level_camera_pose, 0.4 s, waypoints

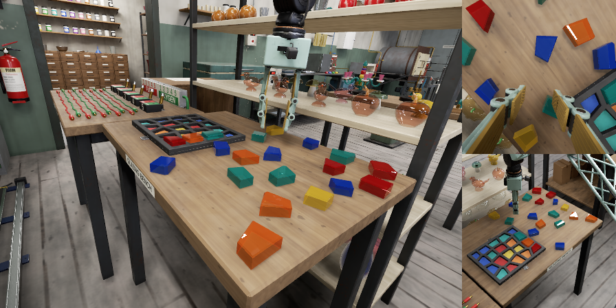R 151 190 750, -2 100 1, -99 -2 13, 59. Camera 1073, 2 38 92, 100 -6 0
R538547438498600501401498513059

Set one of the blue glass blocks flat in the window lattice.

R571550439502600502415500552059
